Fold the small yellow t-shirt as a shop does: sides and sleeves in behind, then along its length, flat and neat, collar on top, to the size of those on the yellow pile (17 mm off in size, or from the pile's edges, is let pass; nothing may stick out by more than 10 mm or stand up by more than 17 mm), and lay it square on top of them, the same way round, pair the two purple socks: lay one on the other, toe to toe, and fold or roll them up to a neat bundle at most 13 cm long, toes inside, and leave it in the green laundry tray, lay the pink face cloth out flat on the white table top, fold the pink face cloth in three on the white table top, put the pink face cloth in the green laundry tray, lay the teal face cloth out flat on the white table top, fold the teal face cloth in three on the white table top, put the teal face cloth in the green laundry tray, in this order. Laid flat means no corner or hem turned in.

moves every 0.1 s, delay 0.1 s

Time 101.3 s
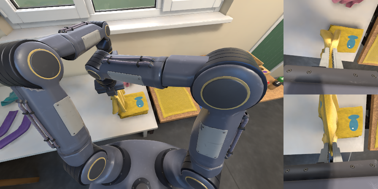C555 R466613325495597522597499524008e537536278 L457613359502599489597500525008e442538290 E503555

hold
hold
hold
hold
hold
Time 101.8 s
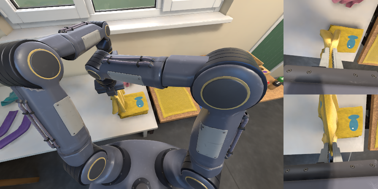C555 R466613325495597522597499524008e537536278 L457613359502599489597500525008e442538290 E503555

R498500498 L498500498
R496500498 L496500498
R492501497 L492501497
R490502497 L490502497
R488504496 L487504496
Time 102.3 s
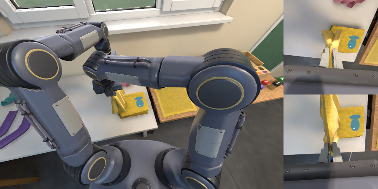C555 R463613324495597522597499524008e535536278 L455614359502599490597500525008e441538290 E503555

R487505496 L486505496500501500500
R486506495500500501500 L487505496
R487506496 L487506496
R488507496 L488507496
R489508496 L489508496
